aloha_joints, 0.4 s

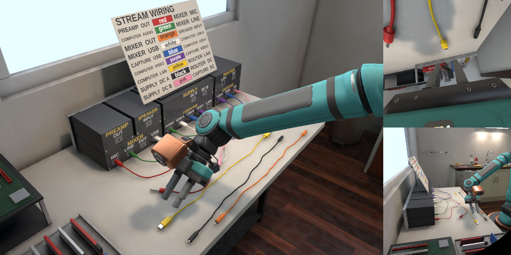R joints -11 2 119 58 62 -110, 614 279 77, 1 77 -64, -100 1 0, 30. Camera 201 656 677, 56 -62 -56, -74 -67 0
[-0.193, 0.040, 2.083, 1.016, 1.082, -1.916, 0.27]

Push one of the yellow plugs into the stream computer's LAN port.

[-0.199, 0.044, 2.085, 1.017, 1.079, -1.917, 0.27]
